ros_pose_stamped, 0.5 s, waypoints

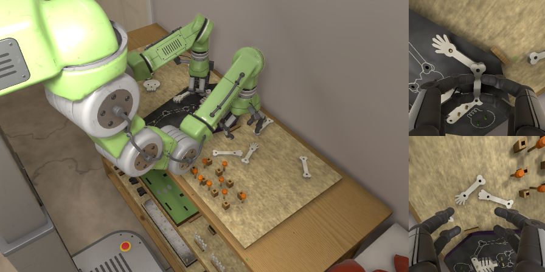R 532 -98 84, 0 -1 -100, -96 27 0, 71, tips 18 -49 147, 18 39 141, -18 39 141, -18 -38 141. L 570 172 42, 0 0 -100, 76 65 1, 8, tips 18 13 130, 18 -11 130, -18 -12 130, -18 12 130. Base. Camera -52 -669 893, 42 55 -72, 80 -60 2
right_pose: {position: {x: 0.5322, y: -0.0982, z: 0.0835}, orientation: {x: 0.603, y: -0.798, z: 0.003, w: 0.002}}
right_gripper: {position: 0.0713}
right_thumb: {thumb_x: 0.0184, thumb_y: -0.0486, thumb_z: 0.1466}
right_index: {index_x: 0.0184, index_y: 0.0387, index_z: 0.1412}
right_middle: {middle_x: -0.0184, middle_y: 0.0390, middle_z: 0.1413}
right_ring: {ring_x: -0.0184, ring_y: -0.0384, ring_z: 0.1407}
left_pose: {position: {x: 0.5699, y: 0.1716, z: 0.0423}, orientation: {x: 0.417, y: 0.909, z: 0.002, w: 0.002}}
left_gripper: {position: 0.0077}
left_thumb: {thumb_x: 0.0184, thumb_y: 0.0128, thumb_z: 0.1302}
left_index: {index_x: 0.0184, index_y: -0.0110, index_z: 0.1303}
left_middle: {middle_x: -0.0184, middle_y: -0.0115, middle_z: 0.1302}
left_ring: {ring_x: -0.0184, ring_y: 0.0122, ring_z: 0.1304}
base: {forward: 0.0000, left: 0.0000, turn_left: 0.000}

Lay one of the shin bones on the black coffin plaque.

right_pose: {position: {x: 0.5088, y: -0.1005, z: 0.0816}, orientation: {x: 0.770, y: -0.638, z: 0.002, w: 0.002}}
right_gripper: {position: 0.0314}
right_thumb: {thumb_x: 0.0184, thumb_y: -0.0281, thumb_z: 0.1307}
right_index: {index_x: 0.0184, index_y: 0.0174, index_z: 0.1306}
right_middle: {middle_x: -0.0184, middle_y: 0.0178, middle_z: 0.1307}
right_ring: {ring_x: -0.0184, ring_y: -0.0172, ring_z: 0.1306}
left_pose: {position: {x: 0.5765, y: 0.1859, z: 0.0654}, orientation: {x: 0.470, y: 0.883, z: 0.002, w: 0.002}}
left_gripper: {position: 0.0172}
left_thumb: {thumb_x: 0.0184, thumb_y: 0.0170, thumb_z: 0.1302}
left_index: {index_x: 0.0184, index_y: -0.0164, index_z: 0.1303}
left_middle: {middle_x: -0.0184, middle_y: -0.0165, middle_z: 0.1302}
left_ring: {ring_x: -0.0184, ring_y: 0.0168, ring_z: 0.1305}
base: {forward: 0.0001, left: 0.0000, turn_left: 0.000}
